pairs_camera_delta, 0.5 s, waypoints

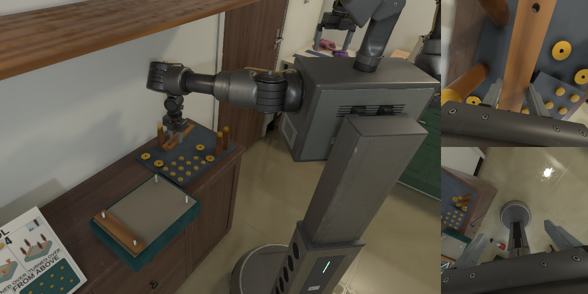R 424 -385 1116, -6 77 64, 99 -4 14, 110. L -219 -41 1415, -6 76 64, 89 34 -32, 43. Base. Camera 970, 6 -77 -64

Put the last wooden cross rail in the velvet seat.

R: position x=+0 y=+0 z=+0 | L: position x=+10 y=-26 z=-86 rotation rx=+0.5 ry=-8.7 rz=-7.4 grip=-10 | base forward=+0 left=+0 turn_left=+0.0
